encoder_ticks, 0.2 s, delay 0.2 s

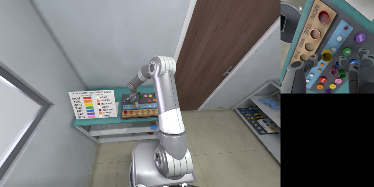R joints 0 48 20 102 -38 40 1, 590 154 91, 1 0 -100, 90 43 1, 31, tips 0 -29 175, 30 96 176, 0 26 178, -30 101 174. Torso joints 874. Base. Camera 17 149 920, 65 -6 -76, -10 -100 0
2043,2596,2278,3206,1620,2502,2062,31,0,-29,175,30,96,176,0,26,178,-30,101,174,874,0,0,2048

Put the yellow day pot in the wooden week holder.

2064,2537,2279,3345,1609,2419,2127,16,0,-25,174,30,96,176,0,18,175,-30,96,176,875,0,0,2048
